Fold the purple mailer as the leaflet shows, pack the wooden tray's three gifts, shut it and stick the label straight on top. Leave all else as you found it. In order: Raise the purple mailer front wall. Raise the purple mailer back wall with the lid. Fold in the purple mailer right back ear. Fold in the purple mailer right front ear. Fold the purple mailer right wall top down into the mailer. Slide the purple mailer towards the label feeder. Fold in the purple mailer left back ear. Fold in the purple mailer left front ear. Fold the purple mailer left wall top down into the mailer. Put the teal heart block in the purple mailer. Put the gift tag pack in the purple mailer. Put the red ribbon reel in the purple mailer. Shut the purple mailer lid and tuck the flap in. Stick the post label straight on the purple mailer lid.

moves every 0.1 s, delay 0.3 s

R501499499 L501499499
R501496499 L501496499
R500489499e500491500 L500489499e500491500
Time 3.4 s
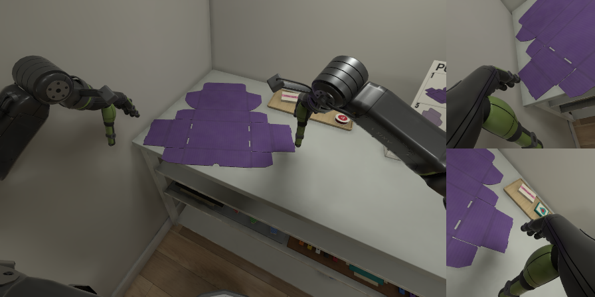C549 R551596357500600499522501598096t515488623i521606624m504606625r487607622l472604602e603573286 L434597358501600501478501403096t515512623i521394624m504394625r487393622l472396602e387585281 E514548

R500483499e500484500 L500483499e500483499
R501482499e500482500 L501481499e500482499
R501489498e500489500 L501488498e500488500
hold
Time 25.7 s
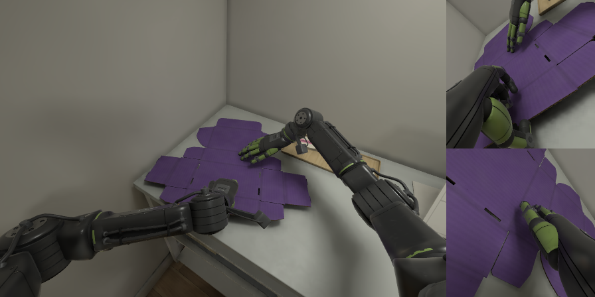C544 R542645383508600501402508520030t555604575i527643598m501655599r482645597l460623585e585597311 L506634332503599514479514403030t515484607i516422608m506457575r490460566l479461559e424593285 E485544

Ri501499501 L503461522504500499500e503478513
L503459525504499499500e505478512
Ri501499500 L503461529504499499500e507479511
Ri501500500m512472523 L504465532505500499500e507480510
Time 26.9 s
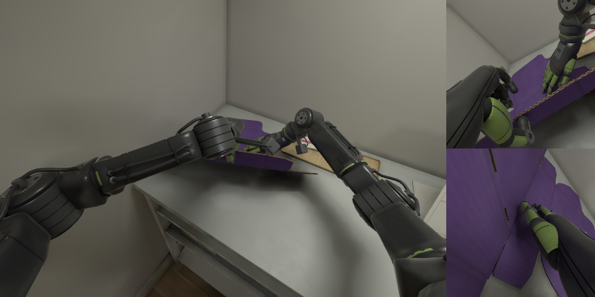C545 R542646383508600501403507521030t555604575i528643597m501655600r482645597l460623585e585597310 L510598361505596526479526406025t516480605i516422608m506457575r490460566l479461559e433572295 E485544

Rm514470524 L493520463499500500500t500502500
Ri499500501m514469524 L493526460497500501500t500502500
R500509491 L494531463496500501500t500502500
R496499492m514469524 L495534467496500501500e488519491
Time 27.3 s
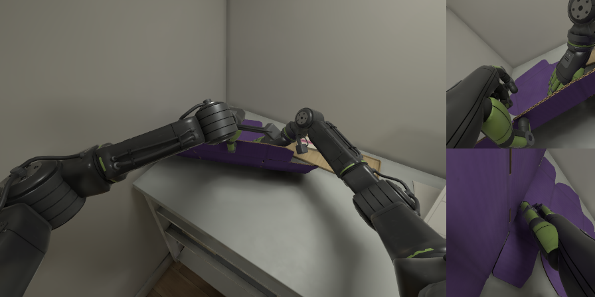C545 R542646383508600501403507522031t555604575i527644596m502655599r482645597l460623585e585597309 L509599359506596526480527406028t515482606i516422608m506457575r490460566l479461559e429573294 E485544

R493489494m512470522 L495537469496500501500e491518491
R492482495m509474518 L495538473495500501500e493520490
R494475493497498491500m504480511 L497529481e496516492
R498466490497499492500i501501499m501492504 L499513491t501500500
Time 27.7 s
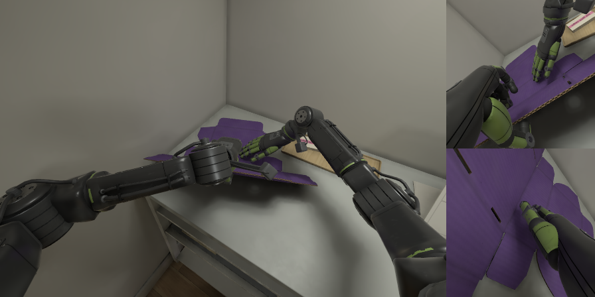C545 R541642382510600500403510521026t555604575i526644597m510647609r482645597l460623585e584596311 L507613344505598521479522405030t515484607i516422608m506457575r490460566l479461559e425581290 E485544

R501463479497500489500m495514492 L500505495499500500500
R503468465496502483500m491524484 L499508495
R503477458495503480500i500501499m492521484 L498512494499500500500
R500485457494503479500m494513488e506492501 L498513494499500500500
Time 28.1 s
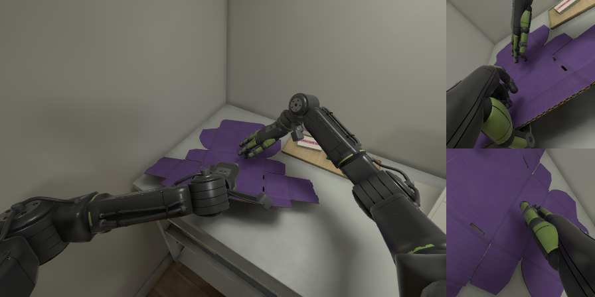C545 R540631378520598496404520519016t555604575i527644596m516625622r482645597l460623585e586591312 L506624337504598518479518404030t516484607i516422608m506457575r490460566l479461559e424586287 E485544

R498501466495502482500m497507493e505491502 L499513495499500501500
R498520481497501489500e502499500 L499513496499500501500
R497527492m499501499 L499514496499500500500
R495522497499500499500 L499514495499500500500
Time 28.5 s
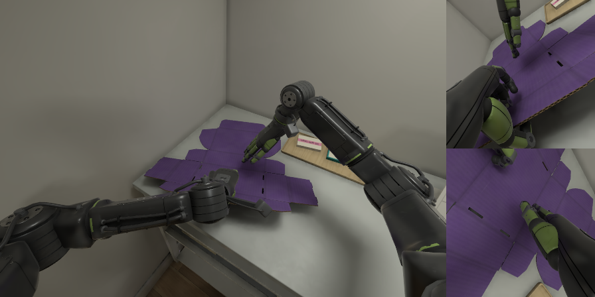C545 R542622361547588490415548520029t555604575i527645595m506651604r482645597l460623585e590588312 L506629335504599516479516404030t516484607i516422608m506457575r490460566l479461559e424589286 E485544

R494517500 L499509496499500500500
R495518499 L499503499
R496519499
Rm498501499 Lt500499499
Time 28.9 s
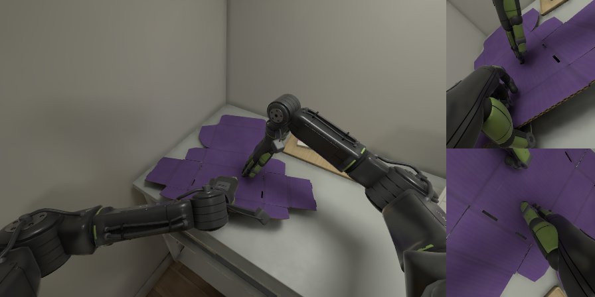C545 R541631359552585488418553520030t555604575i527645595m505653602r482645597l460623585e589590311 L506636334503599514479514403030t516484607i516422608m506457575r490460566l479461559e424592285 E485544

R497515498m497503498
Lt500498499
hold
Rm500496505 L500497502499500500500
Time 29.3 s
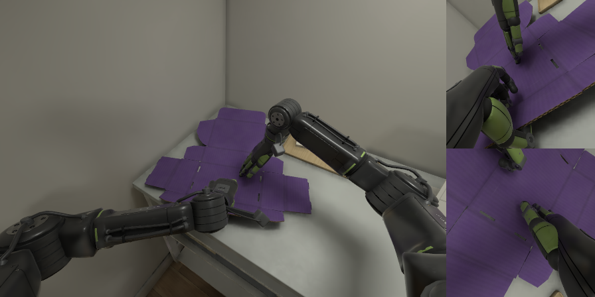C545 R539633360547588490415548522031t555604575i527645595m505654600r482645597l460623585e589591311 L505636334503599514479514403030t516485607i516422608m506457575r490460566l479461559e423592286 E485544

L501492509497500501500t500499499
Rm501496505 L502488516497500501500
Rm501495506 L502488521499500500500e507487509
L502491522501500499500
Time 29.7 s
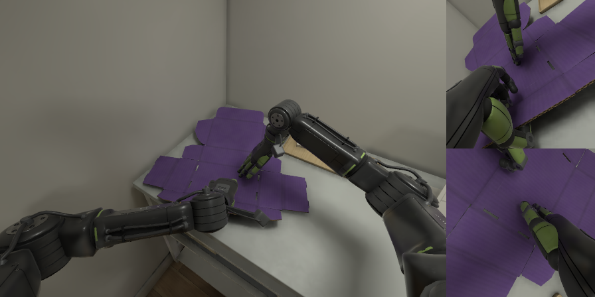C545 R539633360547588490415548522032t555604575i527645595m503657598r482645597l460623585e590592311 L506635335503599513479513403029t516484607i516422608m506457575r490460566l479461559e424591287 E485544

Ri500499501m504493509 L502492524503500499500
Rm505492510 L503495524505500499500t500497498
Rm505491511 L502499525505500499500
Rm506490511 L502502524505499499500
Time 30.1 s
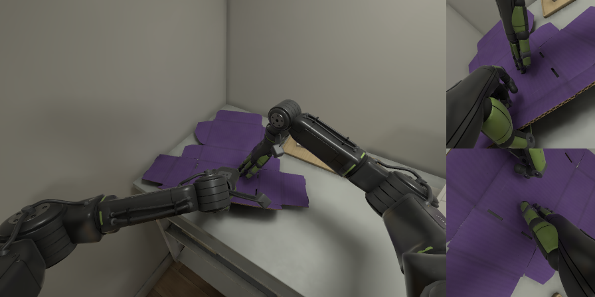C545 R539633360547588490415548523033t555604575i527645595m499658596r482645597l460623585e590592311 L507631343503599513478513403030t516485607i516422608m506457575r490460566l479461559e427587289 E485544

Ri500499501m506489512 L502505522505499499500
Rm511490511 L502508520505500499500t499497498
Rm515491511 L500509517
Rm515491511 L500509511t498498498
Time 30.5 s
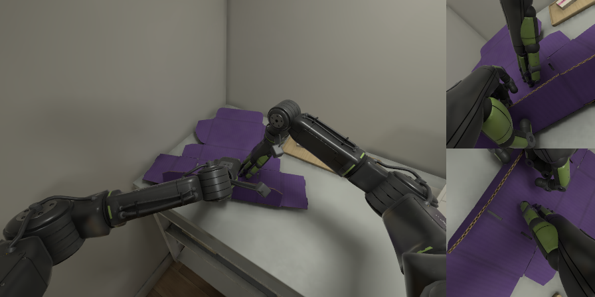C545 R539634360547588490415548523032t555604575i527644596m496658596r482645597l460623585e589592311 L509631352504598520479520404031t517485608i516422608m506456575r490460566l479461559e430588290 E485544

Rm515490511 L499508507501500500500
Rm516490512 L498505503
Rm513489513 L496497494499499500500t499499499e496495501
Rt502500499m514488514 L494488485496499501500t499500499
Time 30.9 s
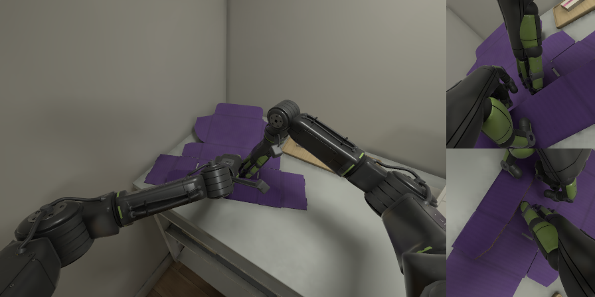C545 R539634360548587490416549524031t555604575i527643597m497658595r482645597l460623585e589592311 L510634357505597523479523405028t516482606i516422608m506457575r490460566l479461559e432589289 E485544

Rm515487514 L494481480494501502500t499501500
Rm515486515 L493477479492503502500
Rm516486515 L490474484491506503500t500501500
Rm516485516 L488473490490509503500t501501500
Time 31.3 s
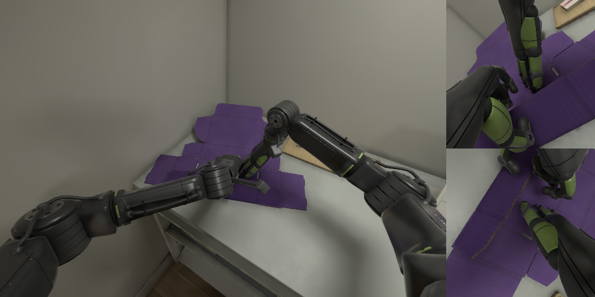C545 R539634360547587490416548524031t556604574i527643597m499657596r482645597l460623585e589592310 L509631353504598519479520404027t515481606i516422608m506457575r490460566l479461559e429586290 E485544

Rm517483517 L487472494490512503500
Rm514481518 L489474495492512503500t501501500
Rm514480518 L493484497
Rm513480518 L497495498498502500500
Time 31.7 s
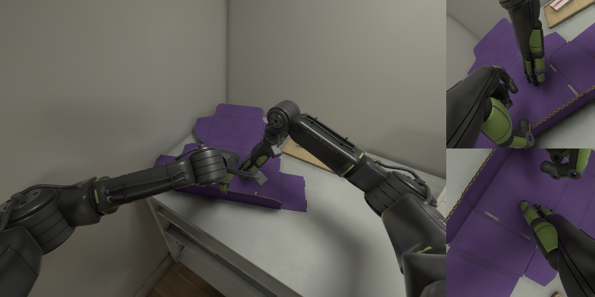C545 R539634360547588490416548524031t556604574i527643597m504656598r482645597l460623585e589592310 L504618346501600504466504406028t516483606i516422608m506457575r490460566l479461559e424577291 E485544

Lt500501500
Rm510480517
Rm509480517
hold
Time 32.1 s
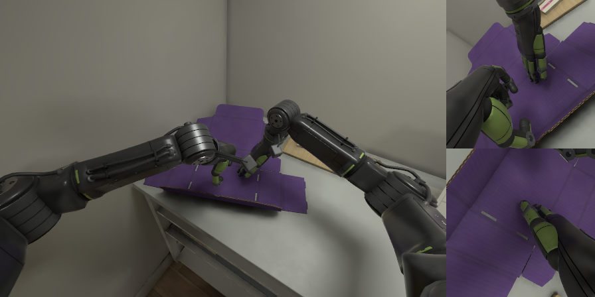C545 R539634360547588490415548524030t556604574i527643597m507655601r482645597l460623585e590592310 L502615345500600500460500408028t516483606i516422608m506457575r490460566l479461559e422574291 E485544

Rm508480517 L500500499
Rm508480517
L500500500
Rm507480517
Rt499500500
Rm506480518
Lt506497502i500496502m500500501
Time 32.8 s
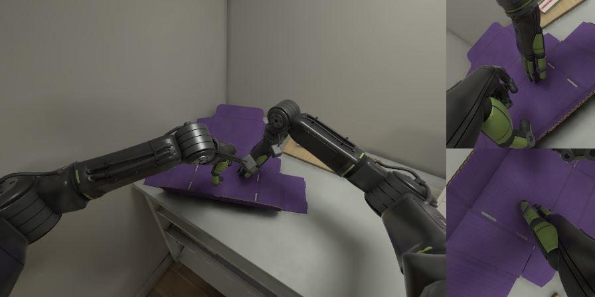C545 R538634360546588490415547524030t556604574i527643597m507654601r482645597l460623585e590592310 L503615346500600500460500408029t516483607i516422608m506457575r490460566l479461559e423575291 E485544

Lt529483504i500480507m499499517r500501508l500500502
Rm506481517 Lt547463496i502455502m497466547r498488538l499499519
Rm506479517 Lt545445481i508448491m498413540r493443552l492475541
Lt520439468i510460483m499397505r493400522l481431532
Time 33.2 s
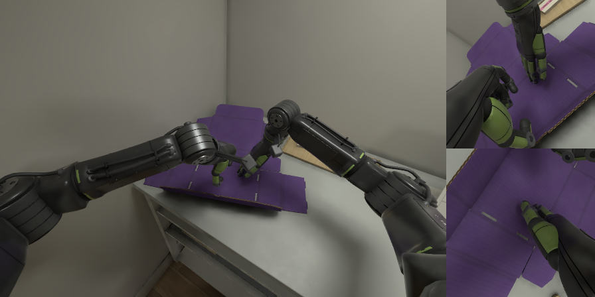C545 R538634360546588490415547523030t555604574i527643597m506654602r482645597l460623585e590592310 L503615346501600500460500408029t521482608i516419610m506457576r490460566l479461559e423575292 E485544

Rm506480517 Lt493448469i508484490m501429478r495413491l481421503
Rm506480517 Lt484469480i504493494l489447483
Lt485487494i501497496m500493492r500487488
Lt493497501l501495495
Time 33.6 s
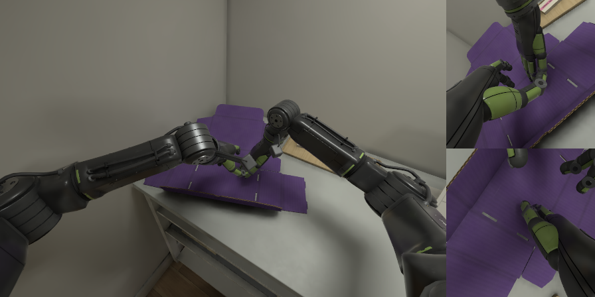C545 R538634360546588490415547523029t555604574i527643597m505653602r482645597l460623585e590592310 L503615346501600500460500408041t573417586i524361601m504361615r483381616l465412605e423575292 E485544

R507504493m506480517
R510493492 Lm500499500l500499499
R511482493m504481516
R507473496m502486511 Lt501500500
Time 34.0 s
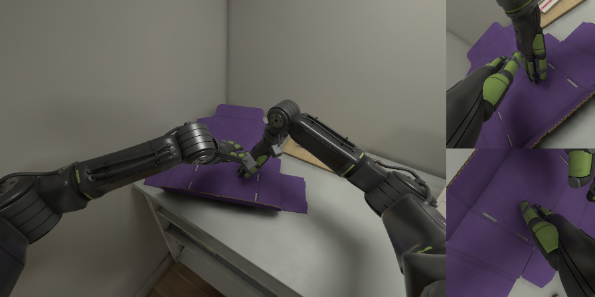C545 R538634360546588490415547523029t555604574i527643597m505653602r482645597l460623585e590591310 L503615346501600500460500408029t557396574i526357597m504347602r483356598l460378586e423575292 E485544

R510477496500502501500m497505497
R521491494503505510500m495514489
R532501502503507512500m495515488 L498507491496501503500t499499500
R535501518503508509500m497509491 L497521480489503506500
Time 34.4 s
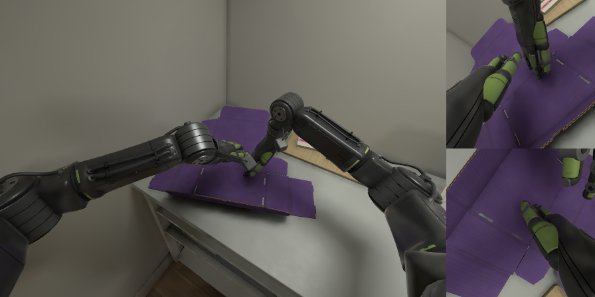C545 R542625358551585488417552521019t555604574i527643597m510633619r482645597l460623585e592588310 L503615345500600500460500408030t557397575i526357596m504346602r483356598l460377585e422574291 E485544

R534500530503510506500m498506493 L499534480488504506500t500500499e507508500
R532499533502510504500m499504495 L503541489491502504500t499500500e512513500
R535501528502512503500 L505539496495501502500e514516499
R540505518501514501500 L504535497498500501500e510517497
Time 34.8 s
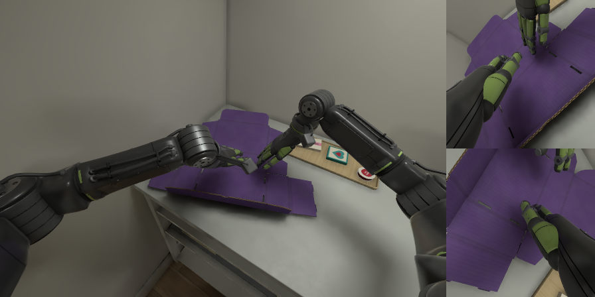C545 R555626363535593487413538532027t555604574i527643597m505650606r482645597l460623585e601587304 L501621340495599490458488410030t556396574i526357596m504346602r483356598l460377585e423576291 E485544

R532504509501512500500 L501527496
R514502502 L498520494
L496515494
L495517493
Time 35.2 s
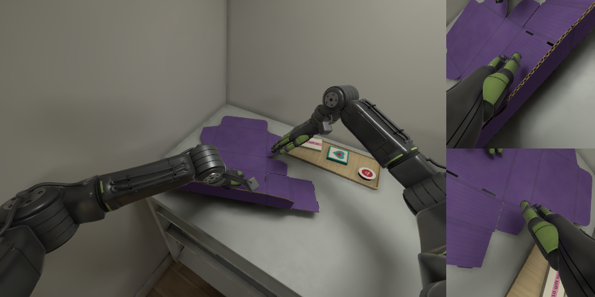C545 R571627373529594482420534549029t555604574i527643597m504653602r482645597l460623585e604584303 L503638338491598483457481412030t556396574i526357596m504346602r483356598l460377585e428583290 E485544

R499499500 L496516494m501505506
Lm501507509
L497510497i500503504m501508510r499502503
Li500503505
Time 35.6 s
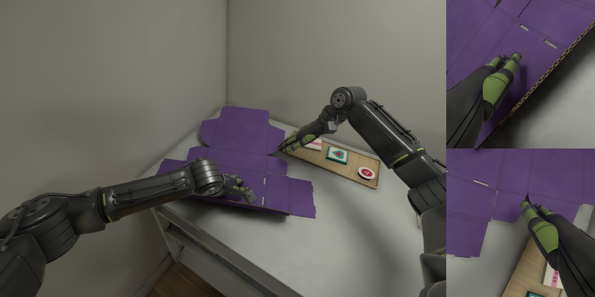C545 R573628375528594482421534551029t555604574i527643597m504653602r482645597l460623585e604585304 L503643337493599487457485411033t555396574i527356595m504340594r483353595l460377585e426586289 E485544

Lm502509510r500503504
Li501502503m502509511r500503504
Li501503503m502510512r500504505
R499500500 Lm502511513
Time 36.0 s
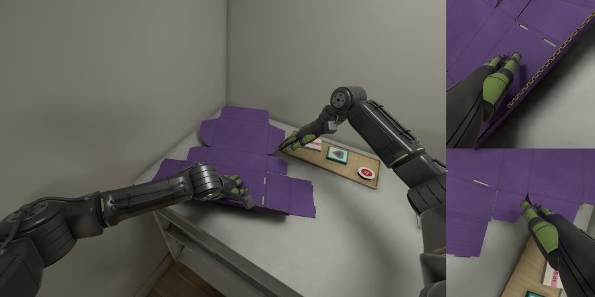C545 R573628375528594482421534551029t555604574i527643597m504653602r482645597l460623585e604585304 L503644337494599489457488411034t555396574i526355595m504340593r482353595l460377585e425587288 E485544

Lm502512514r499505505
R499499500 Lm502512515
Li500503504m501513515
Lm501513515
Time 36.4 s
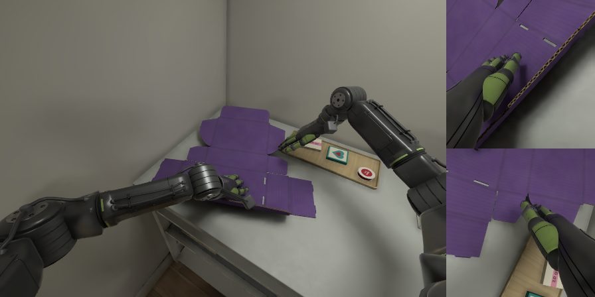C545 R573628375528594482421534551029t555604574i527643597m504653602r482645597l460623585e603585304 L503643337494599489457488411033t555396574i527355595m504341594r483353596l460377585e425587288 E485544

R501502499 L496510495m502514516r499504505
R508516499502499503500 L496512494i500502502m502515516
R511529501504498507500 L496513494i500503503m502516517r499504505
R499529505507496511500 L496513494i500502502m502517518
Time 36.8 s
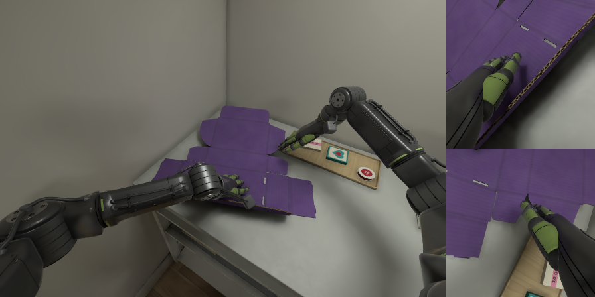C545 R573628375529594482421534551029t555604574i527643597m504653602r482645597l460623585e604585304 L503643337495599490457488411032t555396574i527356597m504342596r483354597l460377585e425587288 E485544

R483524510509493514500 Li500503503m502518519r499504504
R474518513509491514500 Lm502519519r499505505
R470513514508490514500r500500499 Lm503520520r500504504
R470511514506489512500 Lm504521520
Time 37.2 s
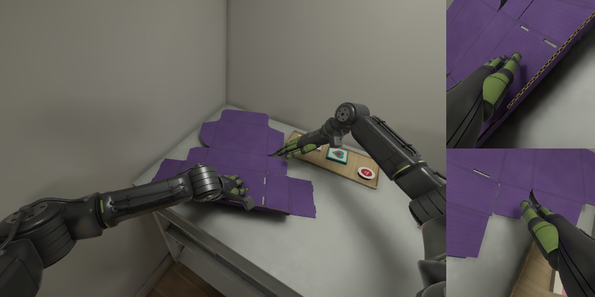C545 R572641377514599491414516548028t555604574i527643597m504651604r482644598l460623585e604590300 L503644338495599491457489410032t555396574i526356597m503342596r482355597l460377585e425587288 E485544

R474505512504490509500m500504496r500501499 L496513494m505521520
R482490506502492504500m500505495 Li501502502m505521521
R489478499500493498500m501504495 Li501502502m506521520
R493472496499491494500i504500500m501503496 Li501502502m507523521r502501502
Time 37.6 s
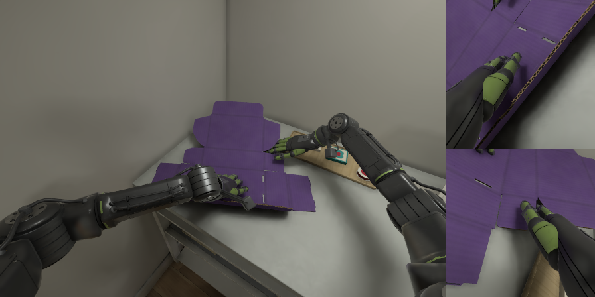C545 R561646383496600501407496537028t555604574i525644596m504651605r482645597l460623585e596595304 L503643338495600491458490410031t555396574i526357597m501344598r481357599l460377585e424587288 E485544

R494473494498488493500m500503495 Lm508524522r502501501
R493476494499486494500i505501498m499505494 Lr502501501
R492482493499484495500i505502497 Lm509525522r502501500
R490491491499483496500m499506492 Lr502500500
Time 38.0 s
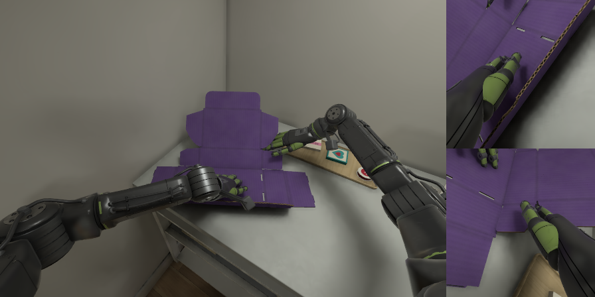C545 R559637382502600499403502525027t555604574i524642599m505651606r482645597l460623585e595591307 L502643338495600492458491410030t555396574i527358598m501344599r482357599l460377585e424587288 E485544

R489500488499483497500i506502497m499505493 Li501501501m510525522
R487508484500487498500i507504496m500504494 Li501500501m511525522r501501501
R489510480500492499500i508505495m500503496 Li500500501m511526522r501500500
R492506476499500499500i509504495m500502498 Li500499499m511527522r500499500
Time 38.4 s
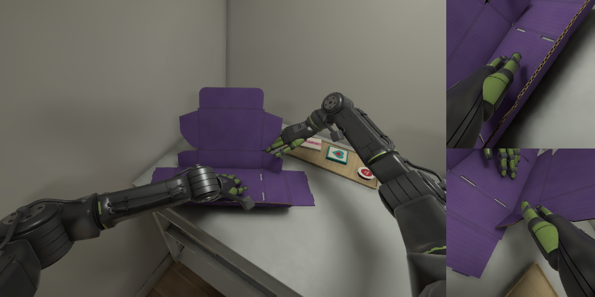C545 R558634379508600500400508504028t555604574i524640600m504654601r482645597l460623585e593589309 L502643338495600492459491409030t555396574i527359599m501345600r483357599l460377585e424587288 E485544

R496500473499506499500i508501498m500501499 Lm510527522r499500500
R496502471499507499500i509499501e524502477 Lr499499499
R495505472500506499500i510503495 Li499499499m510527521r499499499
R495508477499502498500
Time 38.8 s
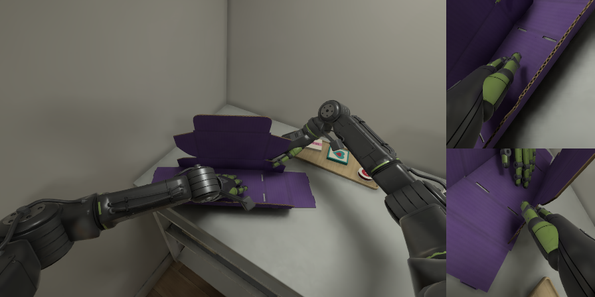C545 R556637370507600500400507505030t555604574i522643598m504656599r482645597l460623585e600593303 L503643338496600493458492409030t555396574i528358598m504346601r484356599l460377585e424587288 E485544

R496507485499500499500t499500500i511503495
R495507490i512502495
R495507491499498498500i512499500 Lm507525520
R496507491t500501500i513501496
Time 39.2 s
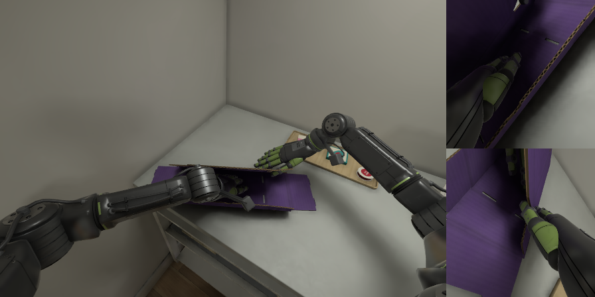C545 R555639363507600500401507516031t555603575i521644597m504656599r482645597l460623585e607593296 L503643338496600493458492409029t555396574i527357597m505348603r483355598l460377585e424587288 E485544

Rt498502500i514498500
R497499500498494497500t499501499i515500496 Lm507524519
R498492508498492497500t499501499i516498499
R499491516499490497500t496502499i517500495 Lm507524519
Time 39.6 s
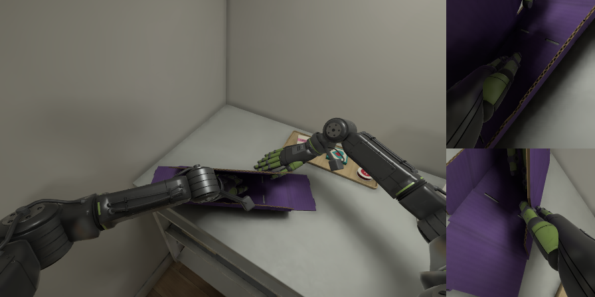C545 R555640362506600500402506517032t557603575i521645595m504656599r482645597l460623585e608593294 L502643338496600493458492409029t555396574i527357597m505347603r483355598l460377585e424587288 E485544

R501494520500489498500t495503499i516501495
R502498522500487498500t499501499i512499497 Lm506523519
R502500522500488498500t499501499i510498499
R503499519500495498500t499500500i505498501
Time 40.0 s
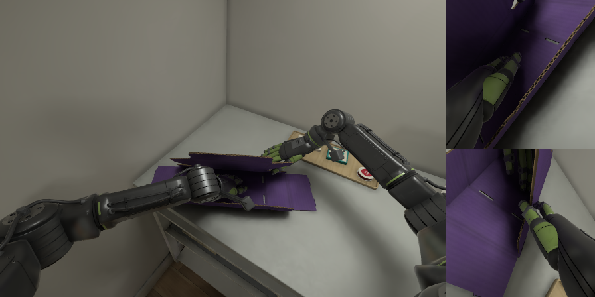C545 R556637368507600500401507507032t555604574i533646591m504656599r482645597l460623585e602592301 L503643338496600493458492410029t555396574i527357597m506347602r483355598l460377585e424587288 E485544

R506498514500502498500t499500501i501498503
R508500510500507498500t500499502i493499505
R511502506500509497500i491499507 Lm505523519
R517501501500508496500t501498503i491499505
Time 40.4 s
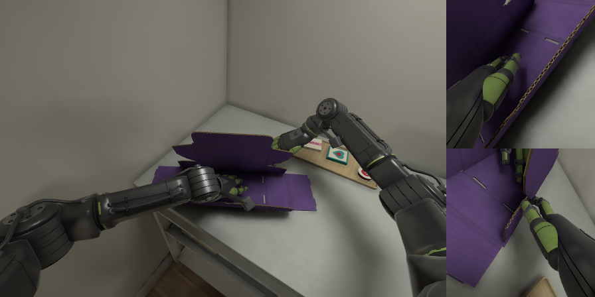C545 R557636377508600500400508501029t555606572i541644591m504656599r482645597l460623585e595590309 L503643338496600493458492410030t555396574i527357597m505347602r483355598l460377585e425587288 E485544

R523499497500507495500t502497503i491499503
R525498495500507494500t502497504
R526497495500507494500t500497504
R527493494499505492500t499498503
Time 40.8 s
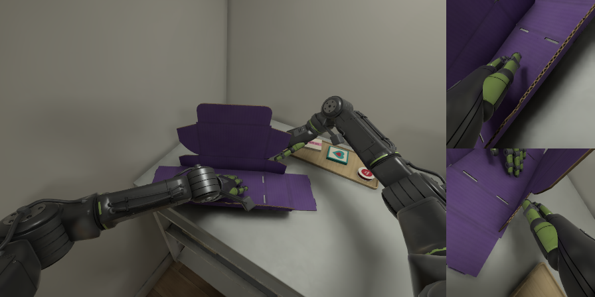C545 R564636377513599498402513513030t556605573i528643597m504656599r482645597l460623585e598589307 L503643338496600493458492410030t555396574i527357597m505347602r483355598l460377585e425587288 E485544

R526491494498503490500t499500500
R516493496499501493500t500501499
hold
Rt500501499
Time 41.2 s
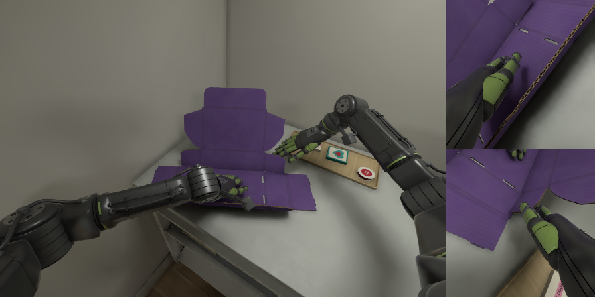C545 R576633375524597495405525519032t556603576i526643597m504656599r482645597l460623585e603586304 L503643338496600493458492410030t555396574i527357597m504347602r483355598l460377585e424587288 E485544

hold
hold
Lm505523519
R500501501
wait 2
R498501502500499500500
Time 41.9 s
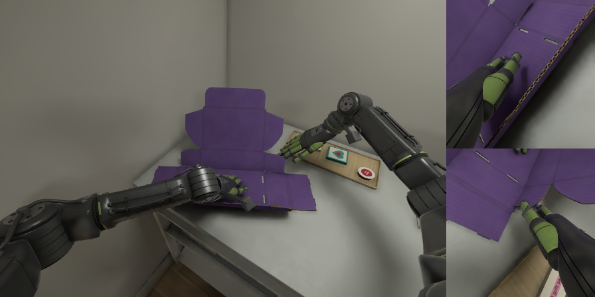C545 R576633375525597496405526519031t556604575i526643597m504656599r482645597l460623585e604586304 L503643338496600493458492410030t555396574i527357597m504347602r483355598l460377585e424587288 E485544

R493507509500496500500 Lm506523519
R489511515499493500500
R492505508499492500500
R496496495500493500500
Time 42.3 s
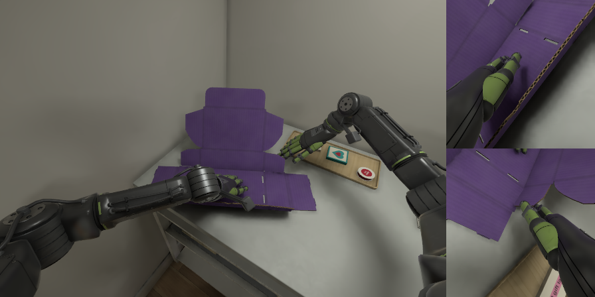C545 R576634376525597496405525517031t556604575i526643597m504656599r482645597l460623585e602586306 L503643338496600493458492410030t555396574i527357597m504347602r483355598l460377585e424587288 E485544

R498489484501496501500
R496487478501498503500i501500500 Lm506522519
R490488477500500505500
R483490479500500505500
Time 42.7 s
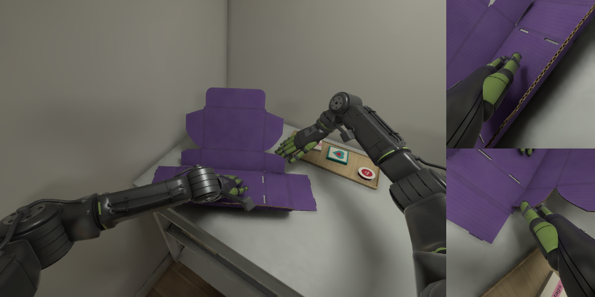C545 R573634375525597498403525507031t556604575i526643597m504656599r482645597l460623585e601586306 L503643338496600493458492410030t555396574i527357597m504347602r483355598l460377585e425587288 E485544

R479492480500500504500
R478494480500501503500
R478498481500506502500m502500499e511499488
R478501482500512501500
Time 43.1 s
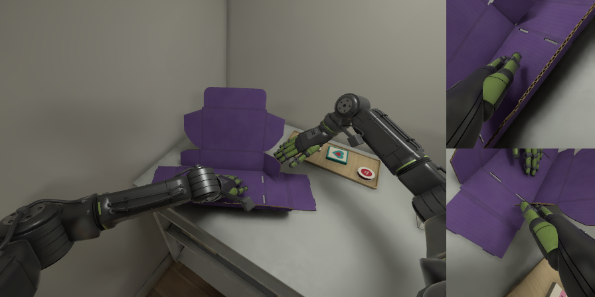C545 R568630367519598499402519507030t556604575i526643597m503655600r482645597l460623585e607587300 L503643338496600493458492410030t555396574i527357597m504346602r483355598l460377585e424587288 E485544

R478503483499516501500m502501498 Lm506523519
R478504484499518501500m501501499
R480504486500519500500
R481505487500520500500
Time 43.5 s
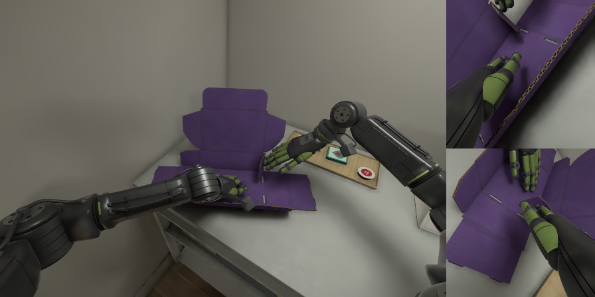C545 R558629358517598497404517520029t556604575i527643597m504653603r482645597l460623585e612587294 L503643338496600493458492410030t555396574i527357597m504346602r483355598l460377585e424587288 E485544

R481505488500520500500
R481505489500520500500
R480506491500520501500
R480506493500519501500m500500499
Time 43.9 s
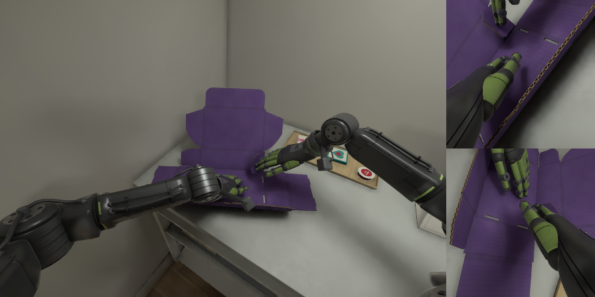C545 R550631351515599492413517547029t556604575i527643597m505653602r482645597l460623585e614588291 L503643338496600493458492410030t555396574i527357597m504347602r483355598l460377585e424587288 E485544

R479507494499519500500
R480507495499518500500
R488504498500512500500m500501499
R498501500500502500500m500502499
